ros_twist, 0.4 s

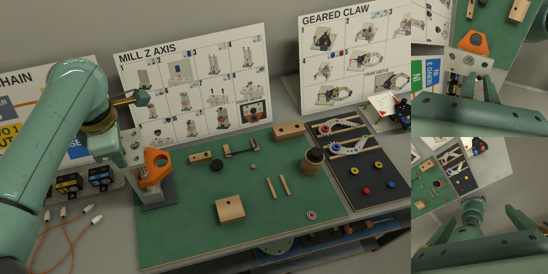R 423 -198 426, 0 0 -100, 0 -100 0, 110. L 452 514 238, 0 0 -100, -97 -25 0, 19. Base. Camera 137 304 737, 58 5 -82, -2 -100 -7

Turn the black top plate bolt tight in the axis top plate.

right_twist: {linear: {x: 0.000, y: 0.000, z: 0.000}, angular: {x: 0.00, y: 0.00, z: 0.00}}
right_gripper: {position: 0.110}
left_twist: {linear: {x: 0.001, y: 0.000, z: 0.003}, angular: {x: 0.00, y: 0.01, z: 0.20}}
left_gripper: {position: 0.019}
cmd_vel: {linear: {x: 0.000, y: 0.000}, angular: {z: 0.000}}
